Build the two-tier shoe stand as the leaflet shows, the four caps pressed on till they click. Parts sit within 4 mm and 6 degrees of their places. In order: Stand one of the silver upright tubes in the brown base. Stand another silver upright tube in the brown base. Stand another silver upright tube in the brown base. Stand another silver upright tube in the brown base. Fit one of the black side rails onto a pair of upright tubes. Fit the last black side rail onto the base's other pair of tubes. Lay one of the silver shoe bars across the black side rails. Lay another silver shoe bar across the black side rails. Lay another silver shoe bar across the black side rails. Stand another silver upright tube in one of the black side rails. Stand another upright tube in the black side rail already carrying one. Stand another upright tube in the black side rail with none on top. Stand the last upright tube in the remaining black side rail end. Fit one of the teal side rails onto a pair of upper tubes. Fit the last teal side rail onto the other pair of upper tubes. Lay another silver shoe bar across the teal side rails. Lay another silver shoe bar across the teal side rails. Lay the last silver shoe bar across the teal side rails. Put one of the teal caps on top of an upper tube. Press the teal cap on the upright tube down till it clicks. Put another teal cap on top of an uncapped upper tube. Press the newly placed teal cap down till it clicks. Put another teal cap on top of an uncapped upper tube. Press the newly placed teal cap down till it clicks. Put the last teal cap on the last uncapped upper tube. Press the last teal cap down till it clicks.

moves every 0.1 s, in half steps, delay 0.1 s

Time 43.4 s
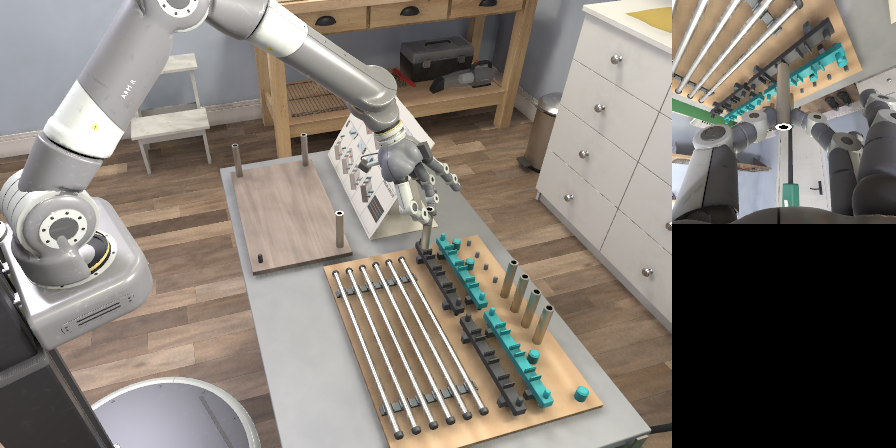C540 R539671469545586477547499588013t500480675i530596675m500516678r470598675e432555457

R392502514499506503500
R393502516499504503500
R392504514498504501500
R390508515498506501500
R393510516
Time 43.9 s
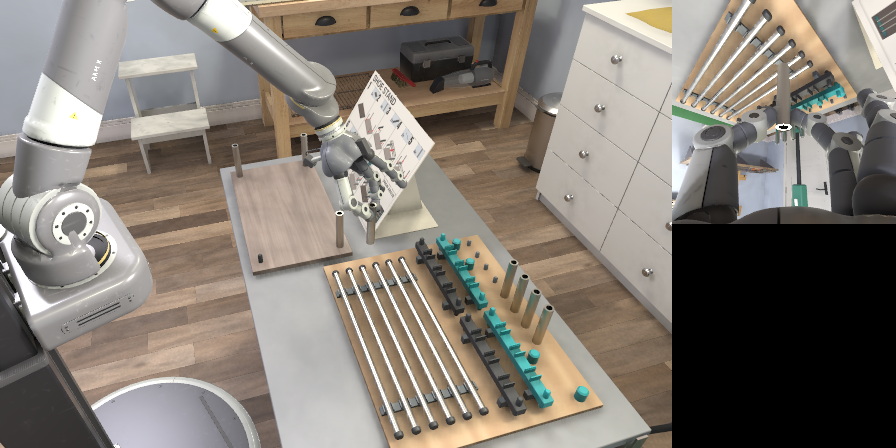C540 R509671473544587476550499587013t500480675i530594676m500516678r470598675e413545458

R394512515499504503500
R393514516499504503500
R393518516498506501500
R394522515
R394524515498504501500
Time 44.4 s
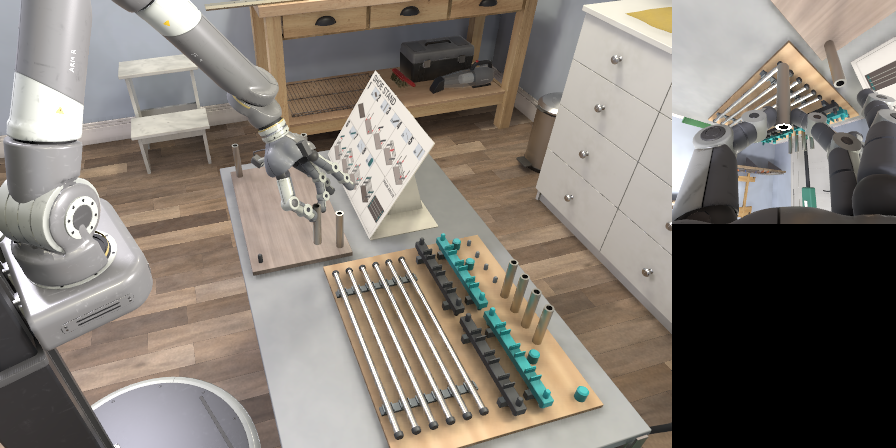C540 R479674477542587474553499585013t500480675i530594676m500516678r470598675e398540457

R396524514501504502500
R401526514501504502500
R410528513499504503500
R435526509498504501500
R463520504
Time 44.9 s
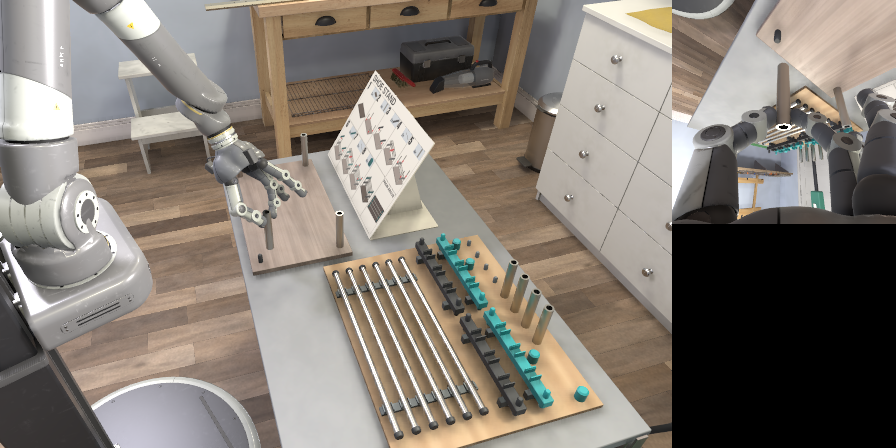C540 R452681480541587472556500583013t500480675i530594676m500516678r470598675e387539458

R485510502
hold
R500500500501500502500
hold
R500500500
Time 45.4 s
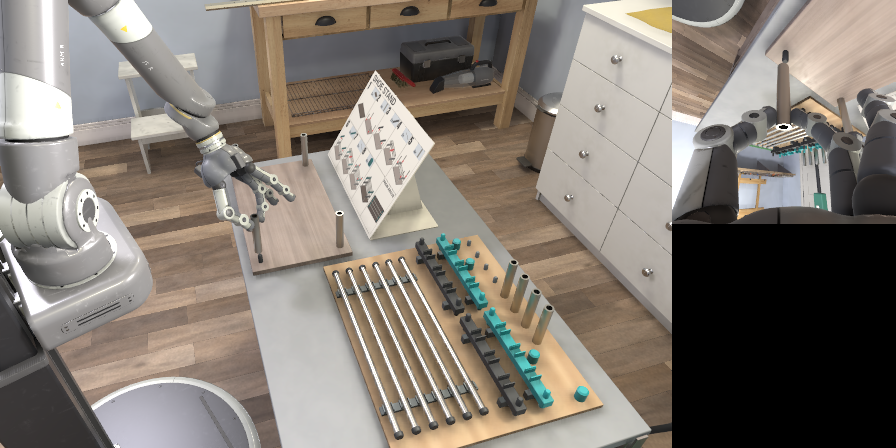C540 R447684481541587472557500582013t500480675i530594676m500516678r470598675e386540460

R500506500503500498500
R500514500505500497500
R500520500
R500524500503500501500
R500528500
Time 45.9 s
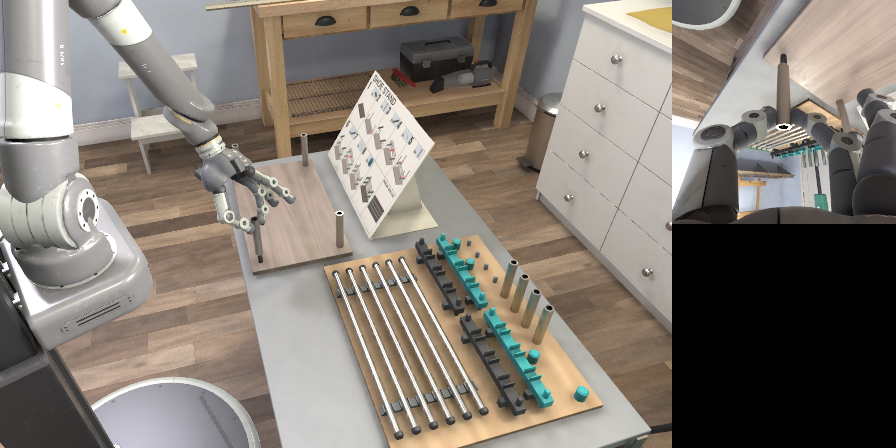C540 R447687481542587474557497582013t500480675i530594676m500516678r470598675e385541462

R499528498
R500522500
R500516500
R500508500
hold
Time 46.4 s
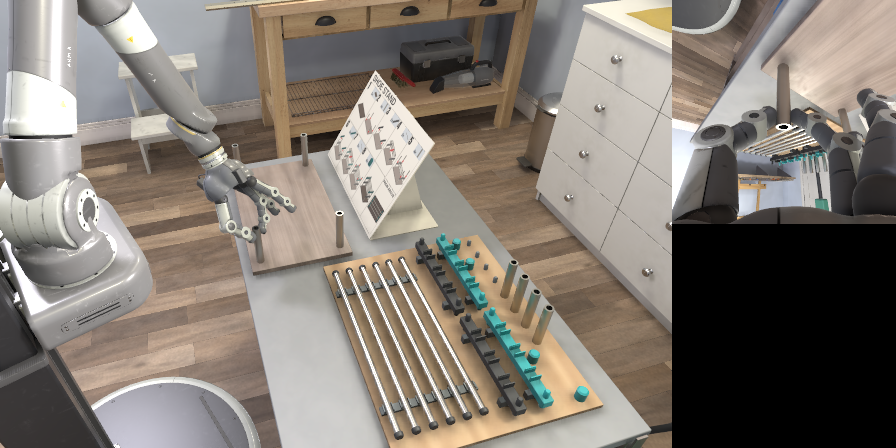C540 R447694481542587474557497582013t500480675i530594676m500516678r470598675e386545468

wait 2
Rt500505499m500490497
Rt500499500m500499500
Rt500498500m500501500
R500500500t500497500m500503500
Rt500497500m500504500
R500498500t500497500
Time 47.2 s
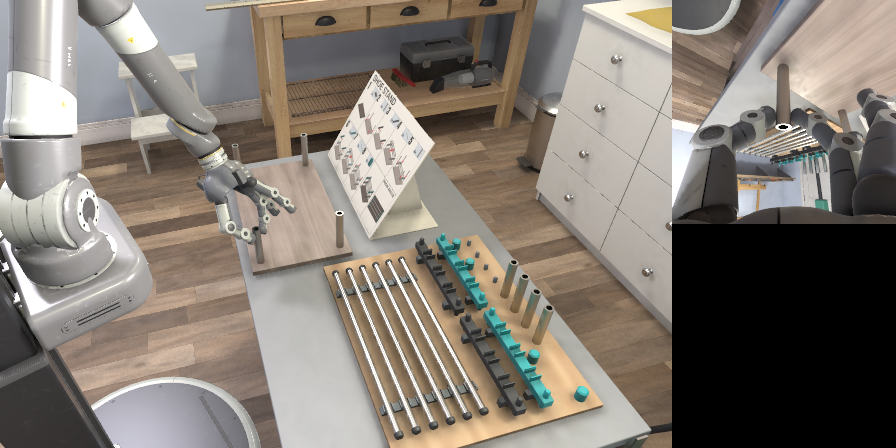C540 R447694481542587474557497582017t500478675i530594676m500518678r470598675e386545469

R500490500i500509496m500504500r500508496
R500480500t500499500i500519490m500502500r500515491
R499470498i500520489r500515490
R505464497i500516489m500501500r500512491
R525468494501504502500t500499501i500512491r500512490
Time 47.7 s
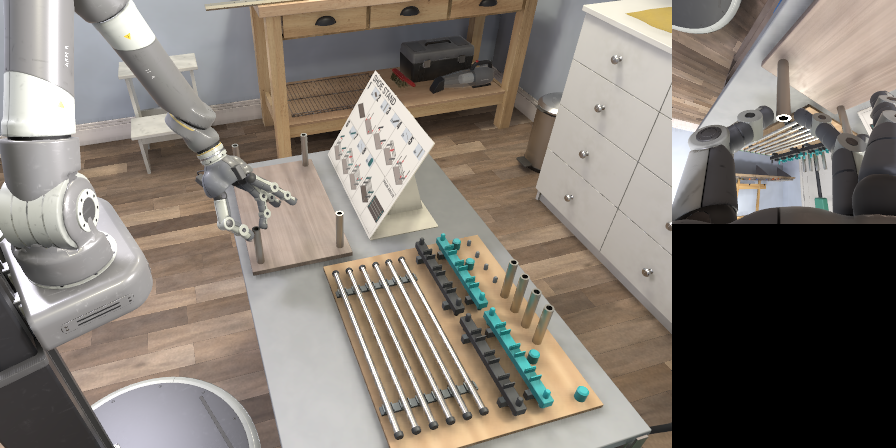C540 R446690481542587475557497582024t500475675i530610668m500523678r470610668e386542464

R549476489505510504500i500509492r500511492
R577488481507514508500i500507494r500508494
R597498474510516508500
R604506474512516509500i500505496r500501499
R604508474511516507500
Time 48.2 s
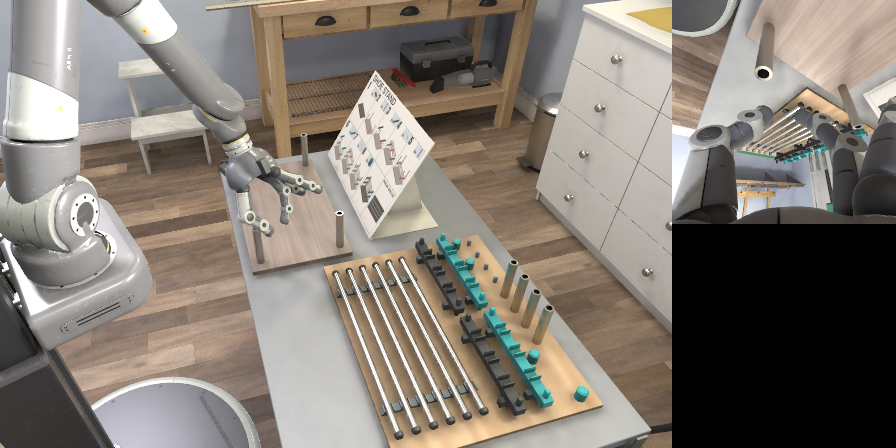C540 R462685477535590475565496576026t500474676i530621660m500523678r470625657e395540459

R604506472511518507500i500503497
R603508473511518507500r500503498
R603508473513516506500
R603508473515516505500r500502498
R603506473515516505500
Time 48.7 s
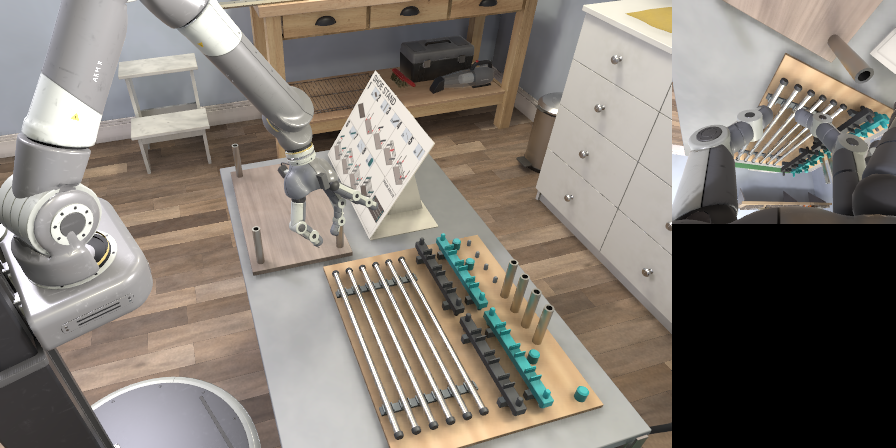C540 R490687470524595480577494564026t500474676i530625657m500523678r470624658e417545456

R603508473513516506500
R603508473514516503500
R603508473514518503500
R601508474514518503500
R601510474514516503500
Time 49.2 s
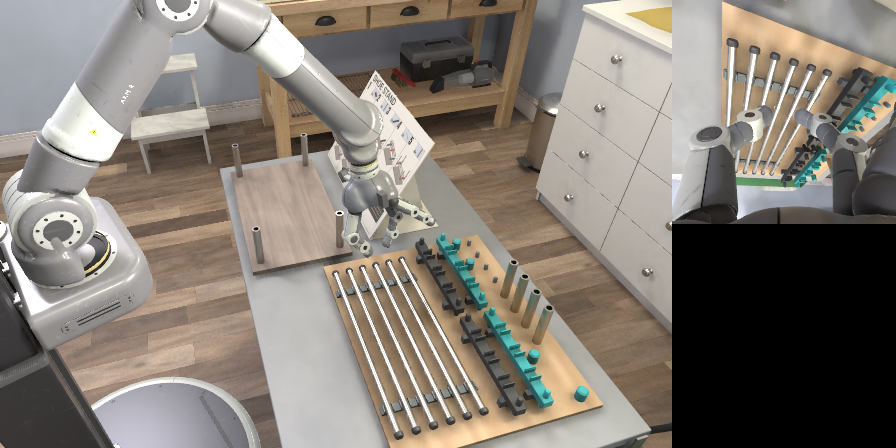C540 R519689463516598489587492549026t500474676i530625657m500523678r470625657e438555449

R601510474514516501500
R601512474514518501500
R593520476514516501500
R581530479514514501500
R552530485509512499500
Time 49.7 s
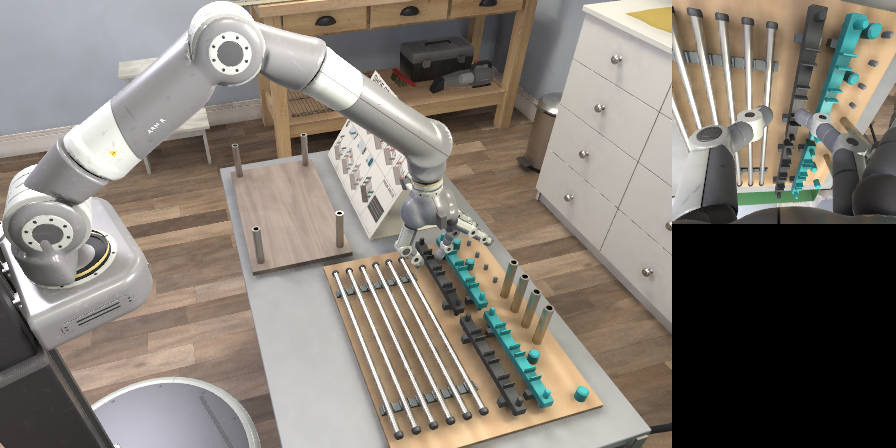C540 R546693457511599499594490534026t500474676i530625657m500523678r470625657e457571440

R524526493506508499500
R505514501
hold
R500500500
hold
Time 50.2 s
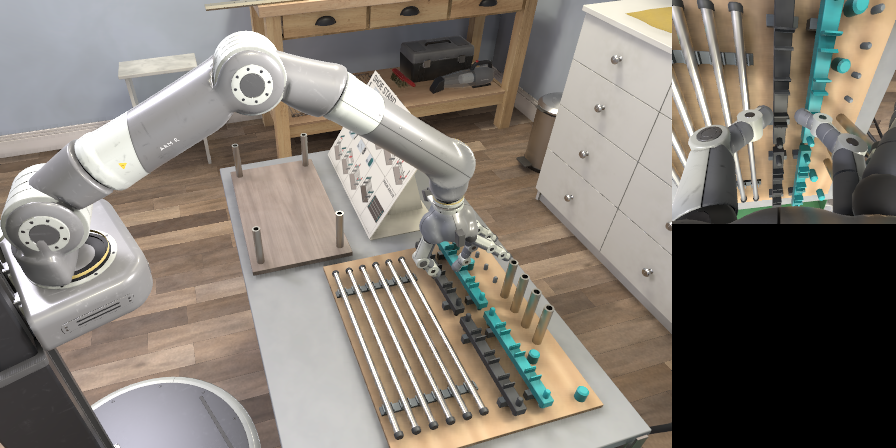C540 R554699455511599504596488527026t500474676i530625657m500523678r470625657e463579437

R498502501
R497510502499500498500
R497520502
R497530502
R498536501
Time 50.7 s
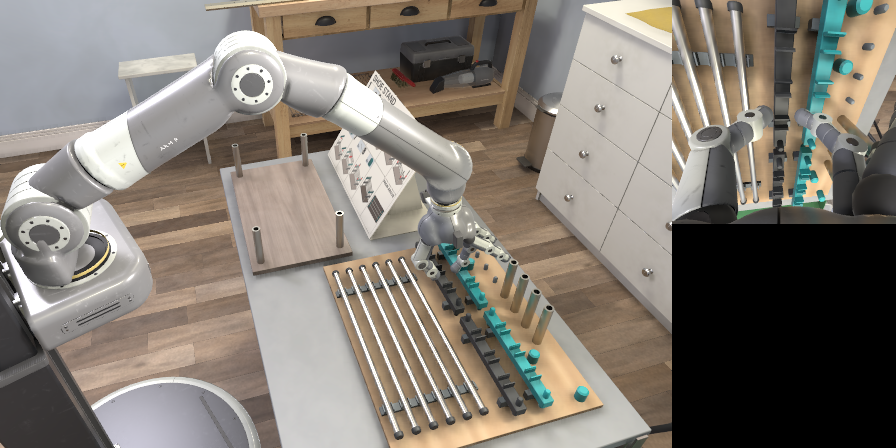C540 R553701455512599503595488527026t500474676i530625657m500523678r470625657e463579437

R498534501
R500528500
R500520500
R500514500t500505500m500495500
R503506501t500506500
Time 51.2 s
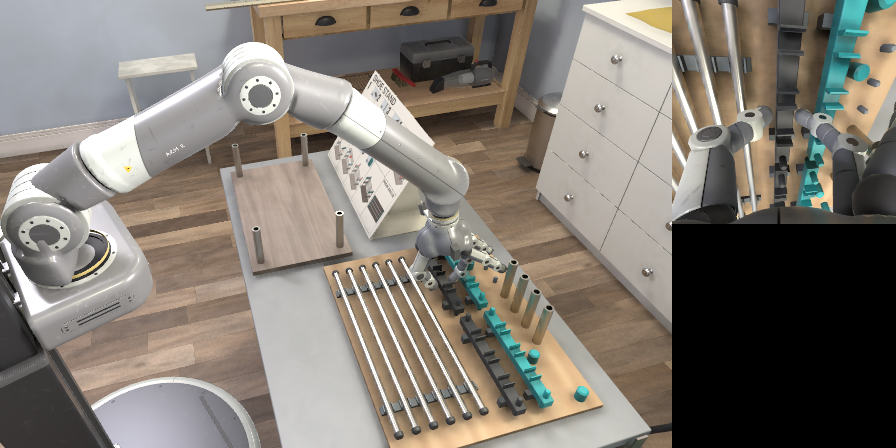C540 R553709455512599503595488527026t500474676i530625657m500523678r470625657e465584438

R503500501m500495500
Rt500505498i500499501m500493497r500499501
Rt500513495i500493506m500479491r500494505
Rt500521490m500468484r500493506
Rt500519491i500493506m500471486r500493506
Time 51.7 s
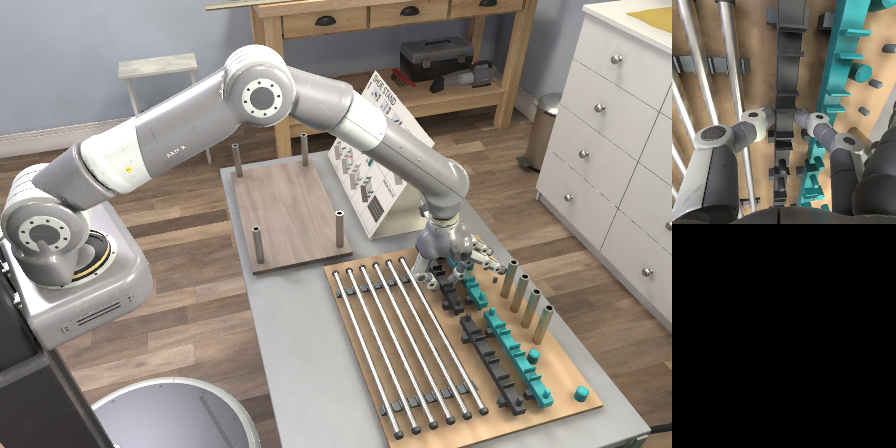C540 R553710455512599503595488527017t500479676i530623658m500519678r470623658e465585438

R500498500t500520492i500492506m500471487r500492506
R500492500i500492506m500470486r500492506
R500484500t500520491i500492506m500469485r500492506
R500474500i500492505r500492505
R497466502i500492505r500492505
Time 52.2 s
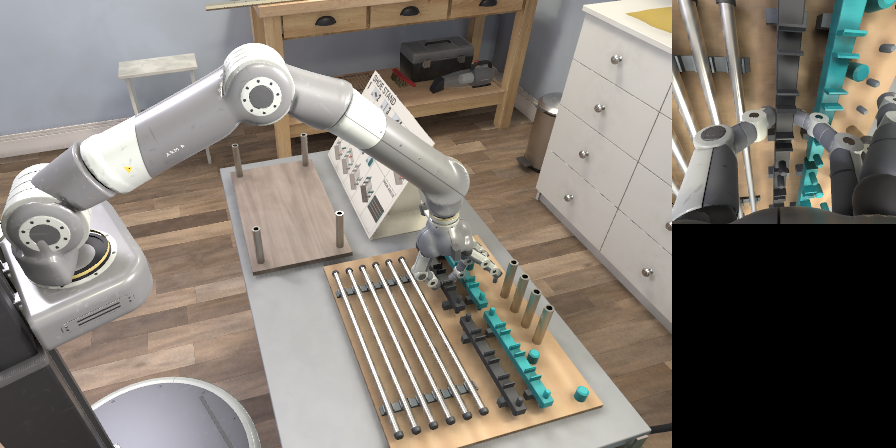C540 R553708455512599503595487527016t500480675i530612667m500518677r470612667e465584438

R483452510
R466440521i500493504r500494503
R443440537
R426448547r500495502
R418458554i500497501r500495502
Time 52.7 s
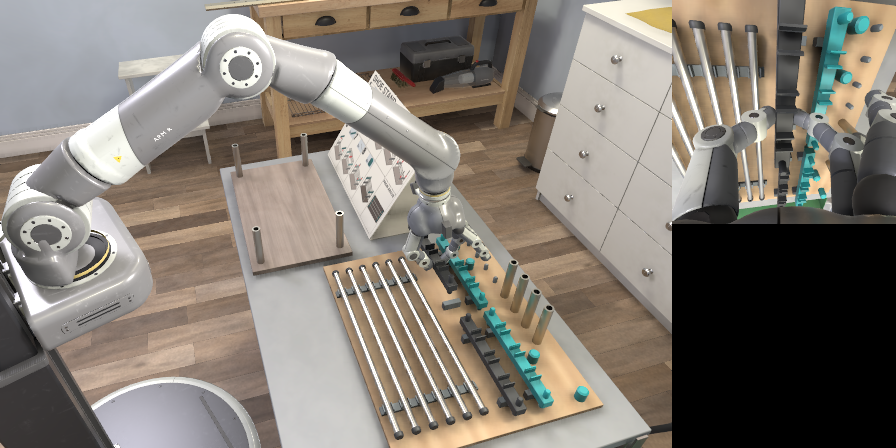C540 R546695460513599503595487527015t500480675i530601674m500518677r470601674e457571440

R418464557
R417470560499506503500i500497501r500496502
R418472562499512503500i500496501
R418474566501518502500
R418476566500524500500
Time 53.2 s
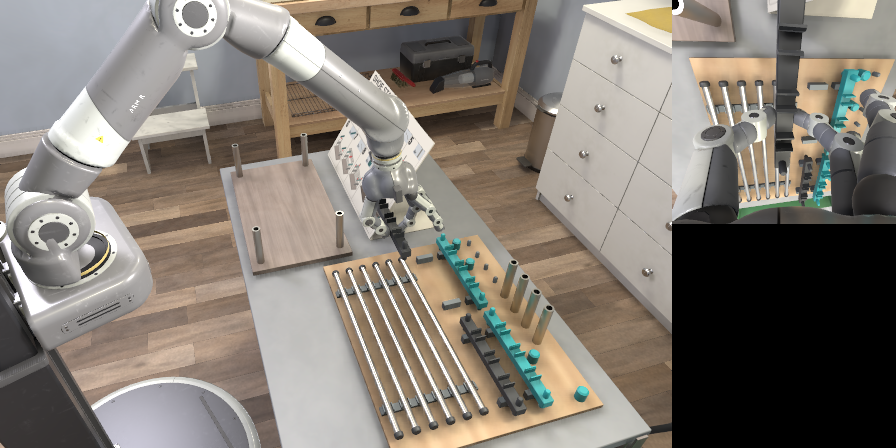C540 R523685476512599503597487523015t500480675i530596676m500518677r470595676e441557447

R419478568498530501500
R422480571499534503500
R424484572501536502500
R425484574501536502500
R425486576501536502500
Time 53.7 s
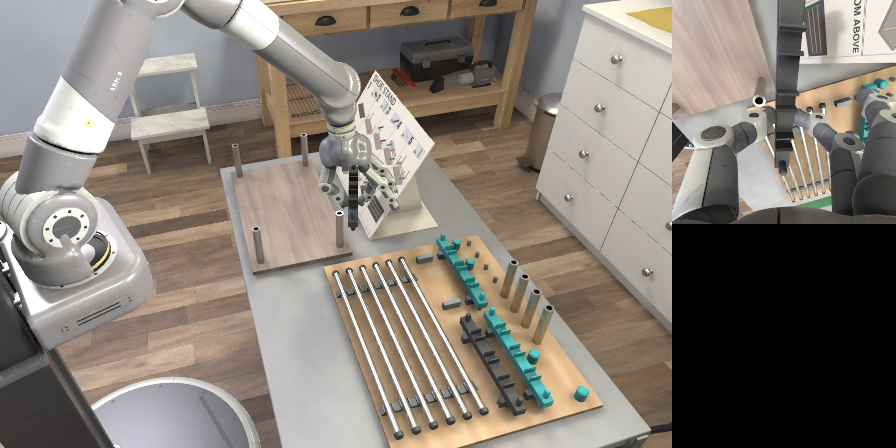C540 R501680494513599499599487494015t500480675i530594676m500518677r470594677e424550458

R426486578500536500500
R427488577500536500500
R429490580502536499500
R431492582501536502500
R431494582501536502500
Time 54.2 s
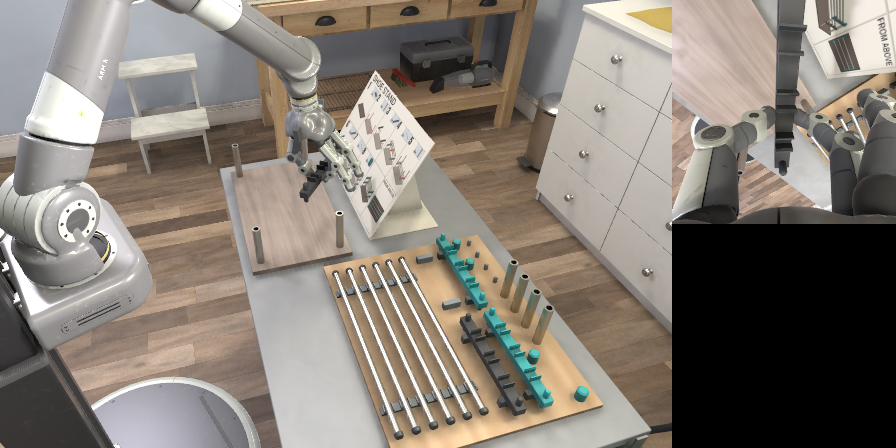C540 R481676515512599496591487460015t500480675i530594676m500518677r470594677e410550468

R434496584502534499500
R437496585502534499500
R437498585500536500500
R440500586500536500500
R440502590502536499500
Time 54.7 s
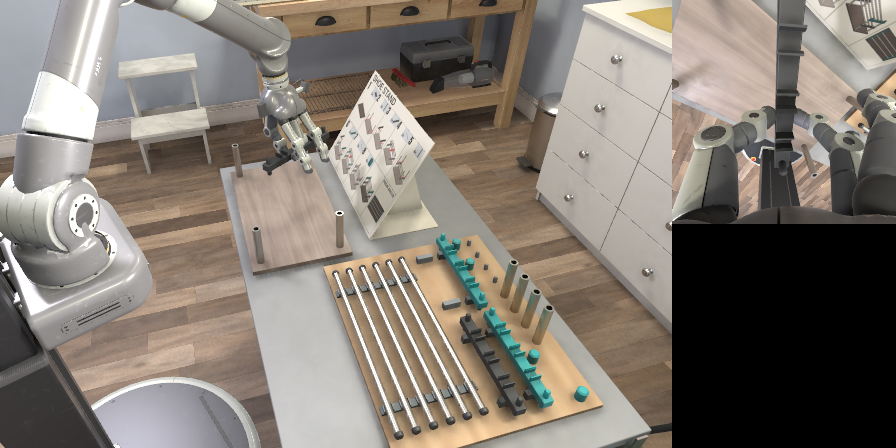C540 R462675538510599493572488432015t500480675i530594676m500518677r470594677e399556480

R443504591502536499500
R446506592502534499500
R447510591503534501500
R451512586503534501500
R457512580502530499500
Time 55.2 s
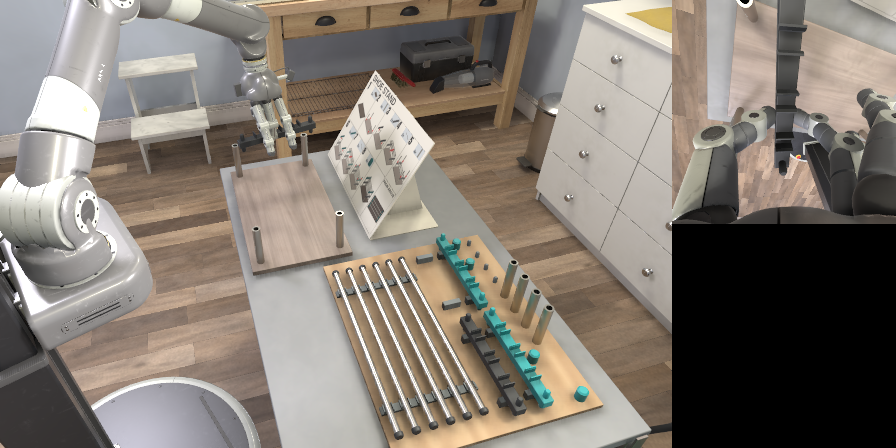C540 R446677563508599490544488411015t500480675i530594676m500518677r470594677e391569493

R470512555500522500500
R484510531500514500500
hold
hold
R500498500503500501500
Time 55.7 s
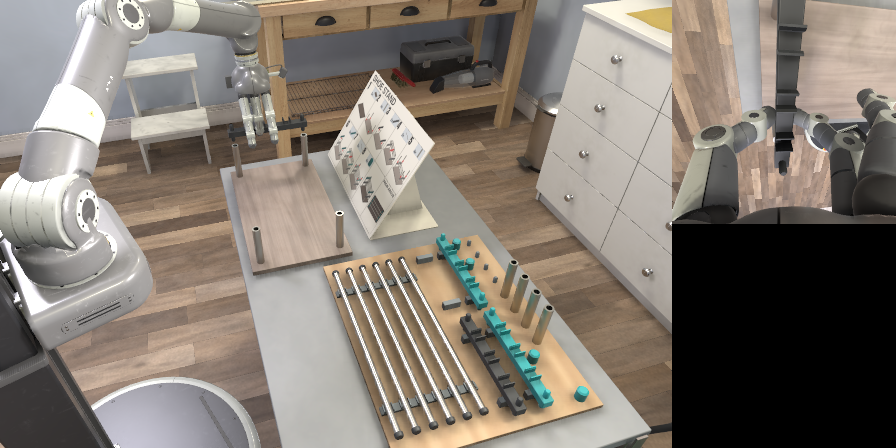C540 R439680576506599488527487405015t500480675i530594676m500518677r470594677e390581501

hold
hold
hold
hold
R503506501
R504512502502498499500
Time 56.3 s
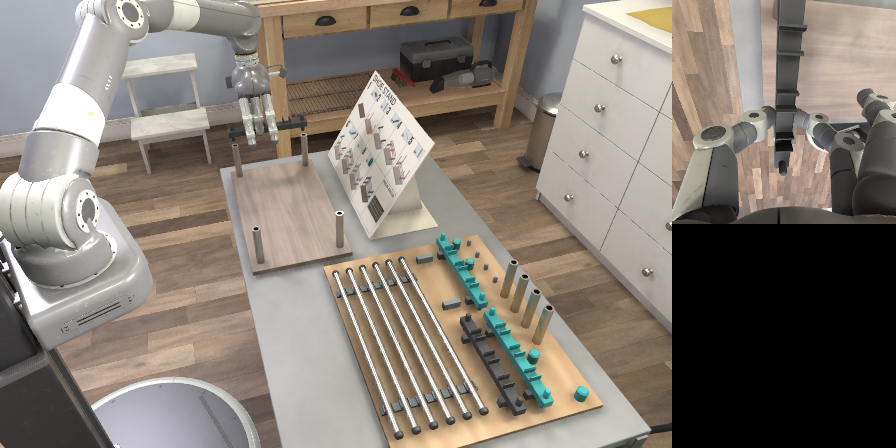C540 R439680576506599489527488404015t500480675i530594676m500518677r470594677e390581500

R504520502
R500522500
R499522498
R500522500
R500518500
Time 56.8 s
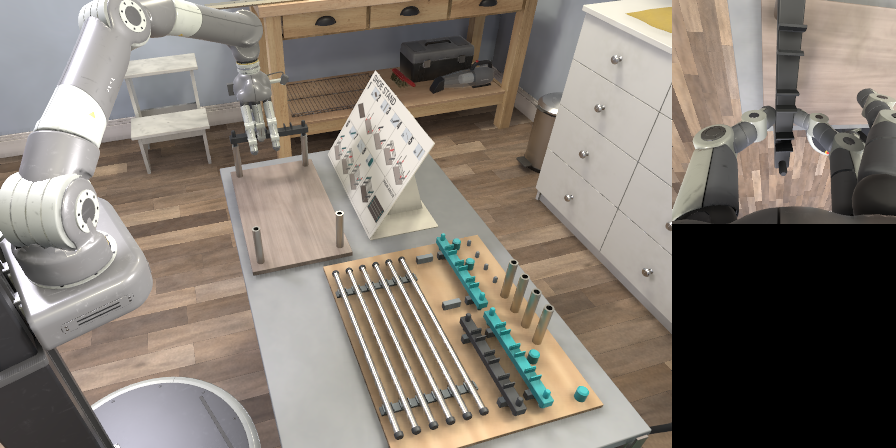C540 R439685576506599490528489405015t500480675i530594676m500518677r470594677e390583501

R500510500
R500504500
R500500500
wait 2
Rt500510496m500484494
R500498500t500500499m500499500
Rt500498500m500501500
Rt500498500m500502500
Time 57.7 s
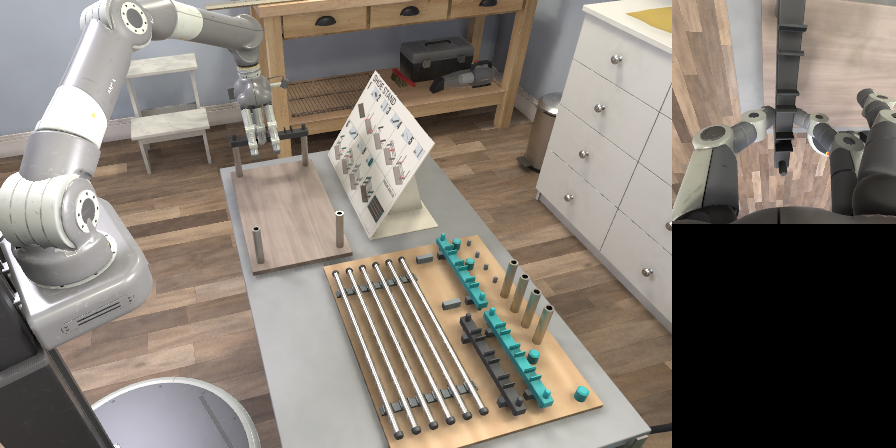C540 R439687576506599490528489405017t500479675i530594676m500519678r470594677e391584502

Rt500497500m500503500
Rt500497500i500502499m500503500r500502499
Rt500497500m500503500
R500494500i500513493r500515492
R500484500t500498500i500517491m500502500r500517491
R499472498t500500501i500525485m500499500r500526482
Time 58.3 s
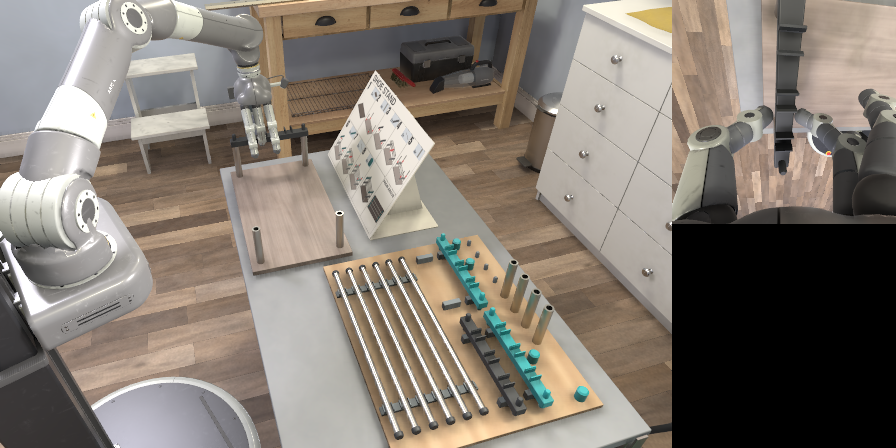C540 R439687576506599490528489405026t500474675i530598674m500524678r470598675e391584502

R501462497t500501500i500520486m500499500r500516489
R508454486500496500500t500501500r500512490
R521448466500488500500
R535452439500482500500
R547464420498480501500i500503497
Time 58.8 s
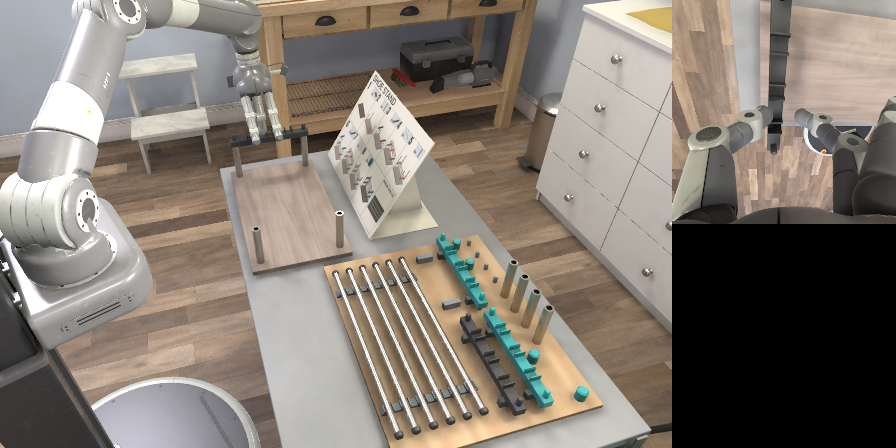C540 R441676573507599491532489406026t500474676i530621661m500523678r470623658e390576498

R554476408498480501500
R557484405498480501500
R554490404498480501500i500503497
R555494406498480501500
R555496406498480501500i500503497
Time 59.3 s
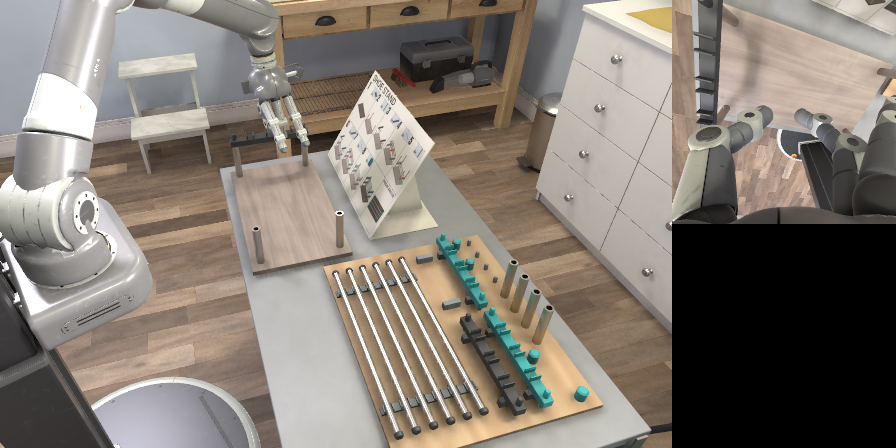C540 R456670549508599492550489414026t500474676i530619662m500523678r470625657e395559484

R557498405499478498500i500506494
R557500405499478498500
R557500405498480501500
R558502406498480501500
R558504406499480498500
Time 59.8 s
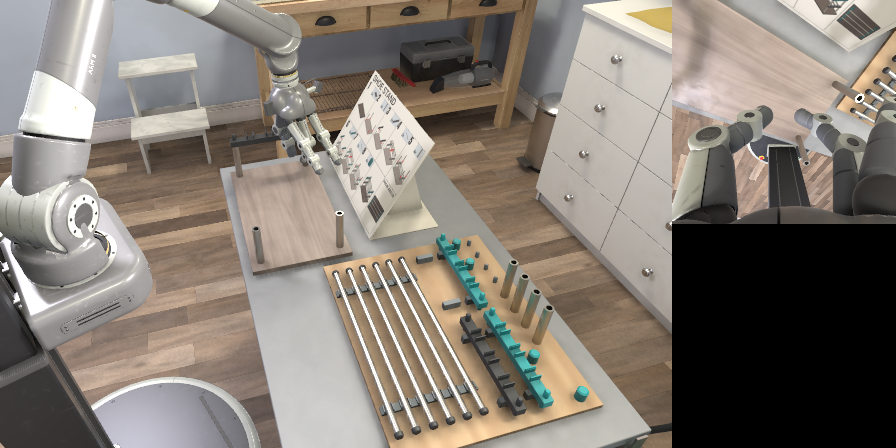C540 R472669523509599494566489426026t500474676i530619662m500523678r470625657e402550472

R557504405499480498500
R557504405498480501500
R558506406498480501500
R559508408499480498500
R558508406499480498500
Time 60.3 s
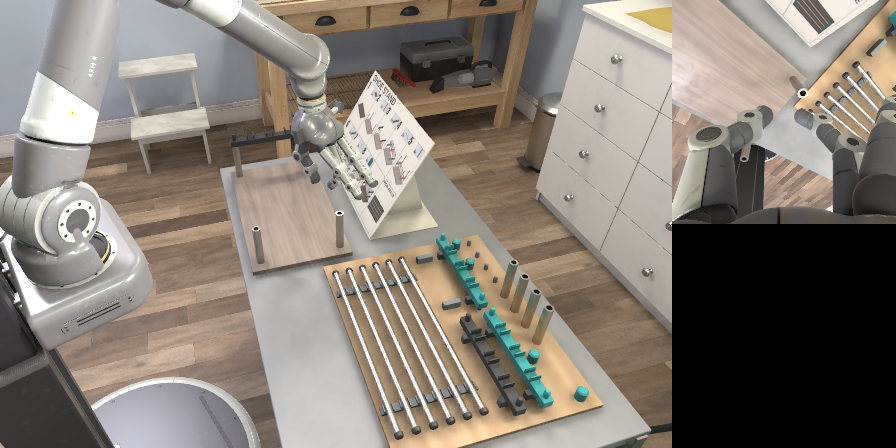C540 R488671497510599495580489441026t500474676i530619662m500523678r470625657e411545461

R559508408500478500500
R560510407498478501500
R560512407497480499500
R560512410499480498500
R561512411500480500500
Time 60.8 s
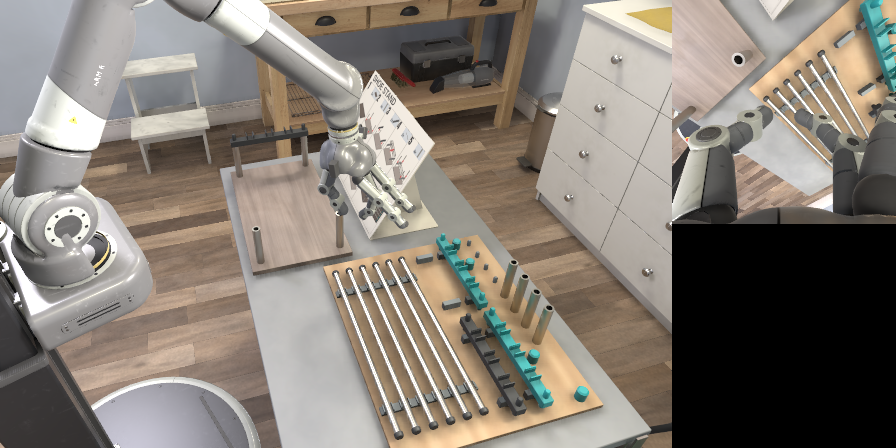C540 R505674472511599496590489459026t500474676i530619662m500523678r470625657e422545451

R564514409500480500500
R565516411500478500500
R565516411499478498500
R565516414499480498500
R565518414499480498500
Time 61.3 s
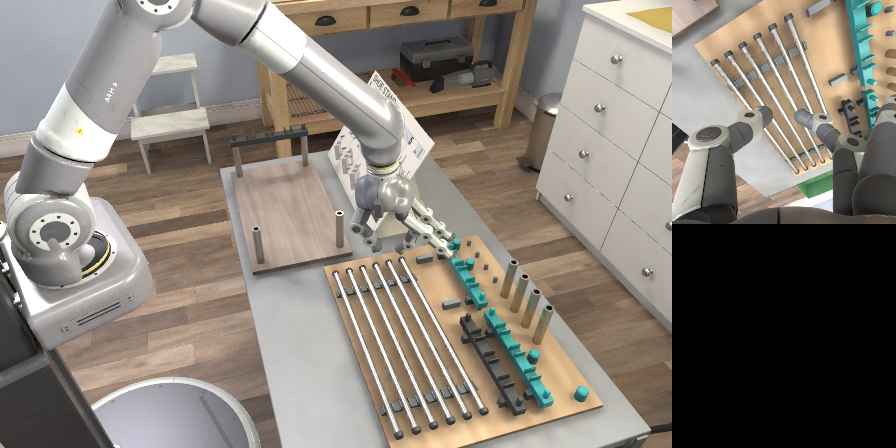C540 R523678448511599498597489478026t500474676i530619662m500523678r470625657e436550441

R568520416502480499500
R570520415502480499500
R571520417499480498500
R572522421499478498500
R572526421499480498500
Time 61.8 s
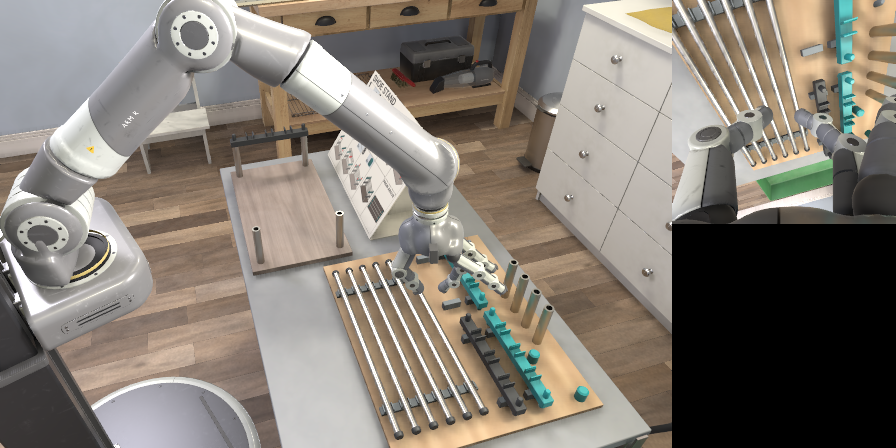C540 R542683425511599500599489498026t500474676i530619662m500523678r470625657e451560428

R573528420501480497500
R573530423501480497500
R571534429501480497500
R567540433499480498500
R553540449499484498500
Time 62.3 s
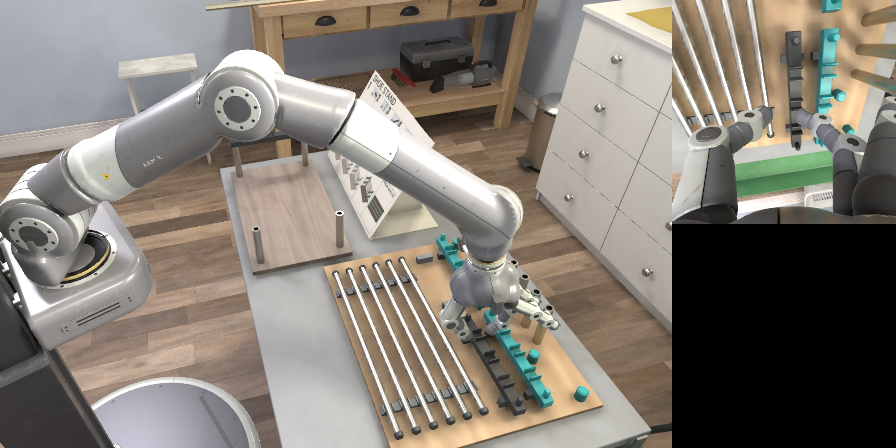C540 R562691404511599503598489517026t500474676i530619662m500523678r470625657e466580414

R532534471499488498500
R514522489
R505508497501498497500
hold
hold
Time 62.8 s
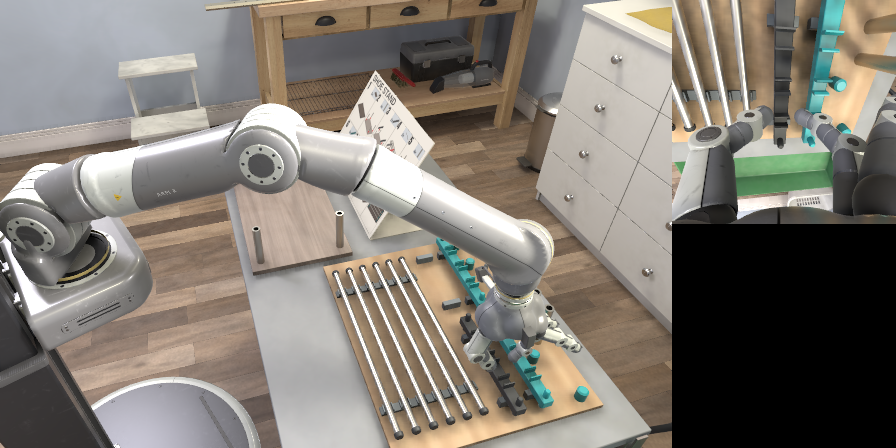C540 R570699396511599504596488527026t500474676i530619662m500523678r470625657e472594408

hold
hold
R498510504
R496520505497500499500
R498530504
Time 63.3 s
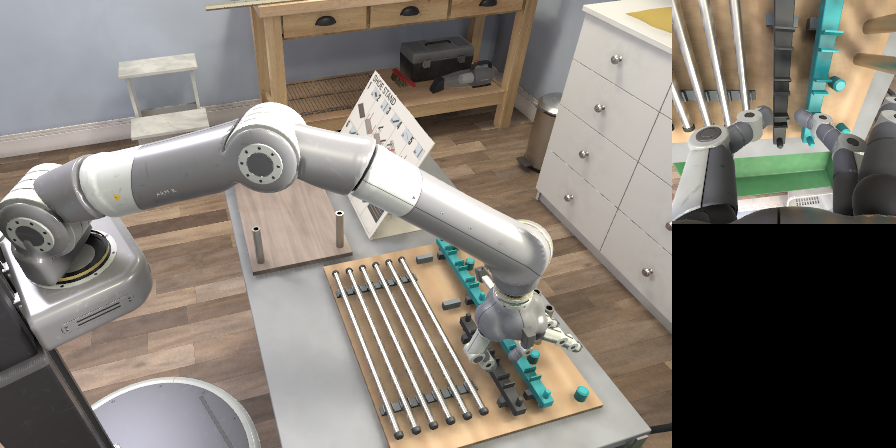C540 R570700396512599504596488527026t500474676i530619662m500523678r470625657e472593408

R498534501
R500534500
R500530500
R500520500
R500512500t500504500m500496500
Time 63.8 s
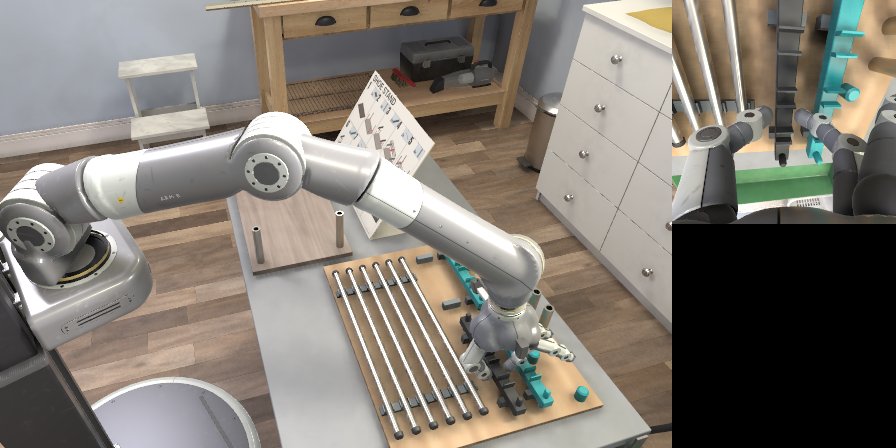C540 R570708397512599503596488527026t500474676i530619662m500523678r470625657e473597408

R503506501t500505500
Rm500496500
Rt500501500m500496500
Rt500508497i500504496m500487495r500497503
Rt500517493i500501499m500473488r500494505
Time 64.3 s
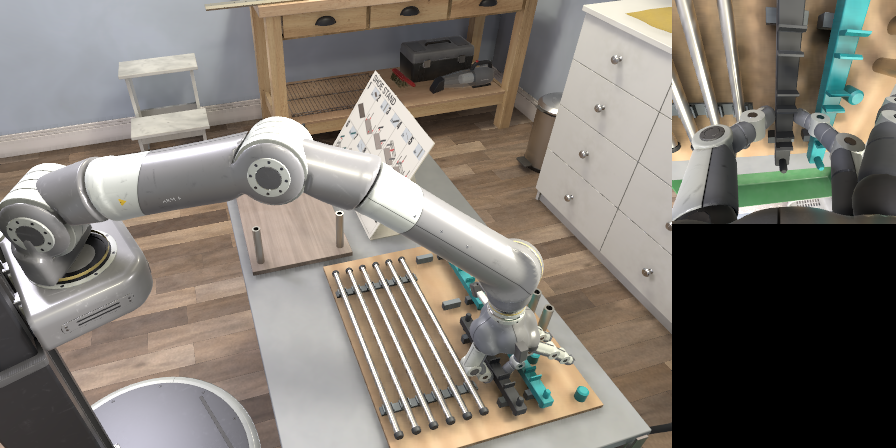C540 R570710397512599503596488527020t500477676i530619662m500521678r470625657e474599408

R500498500t500524489i500497503m500465481r500493506
R500490500t500523490i500495504m500467483r500492506
R500482500t500523490i500494504m500467483r500492506
R500474500t500524490i500494504m500466483r500492506
R498468501500498500500i500495503r500492505
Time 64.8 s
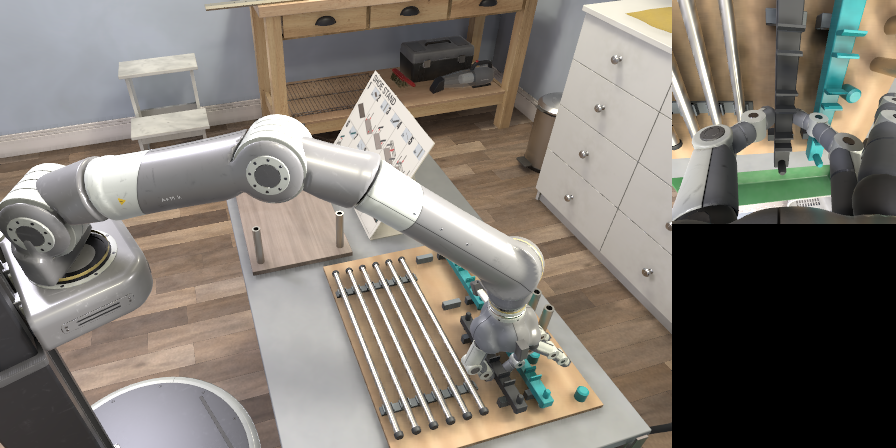C540 R570708397512599503596488527015t500479675i530613667m500518677r470615664e473598408

R487454513502488499500t500523490i500494504r500492505
R471442529503476501500i500493504m500466483r500492505
R452446548501470502500m500467483r500492505
R438460563501468502500t500522490i500496502r500492505
R431470572501466502500i500496502m500467484r500493503
